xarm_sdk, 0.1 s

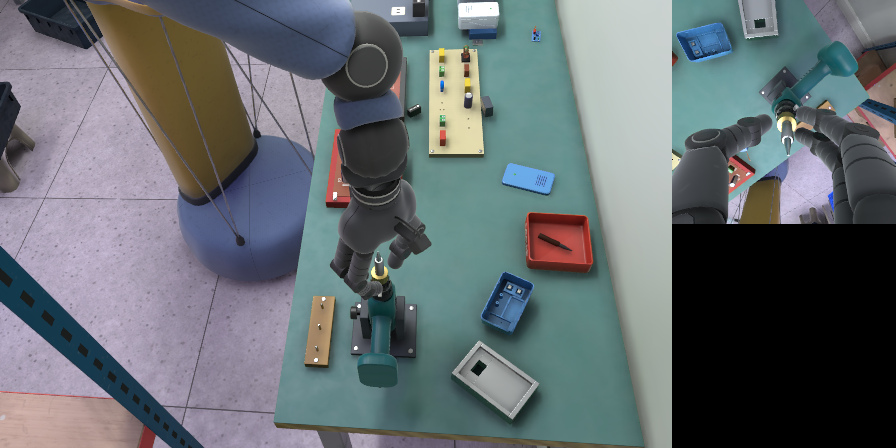R 853 -434 979, -1 0 -100, -29 -96 0, 29, tips 0 -26 176, 15 25 178, -15 25 178. Base. Camera 1123 -799 1712, -41 43 -80, 81 57 -10
arm.set_servo_cartesian([853.1, -434.0, 979.4, 179.9, 0.4, -17.0])
arm.set_gripper_position(161)
arm.move_thumb(0.0, -26.4, 176.4)
arm.move_index(15.2, 24.7, 178.1)
arm.move_middle(-15.2, 25.3, 178.2)
base.move(0.0, 0.0, 0.0)

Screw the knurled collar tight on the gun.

arm.set_servo_cartesian([852.0, -433.5, 979.4, 180.5, 0.6, 6.5])
arm.set_gripper_position(114)
arm.move_thumb(0.0, -22.9, 176.4)
arm.move_index(15.2, 20.1, 178.1)
arm.move_middle(-15.2, 20.8, 178.2)
base.move(0.0, -0.1, 0.0)
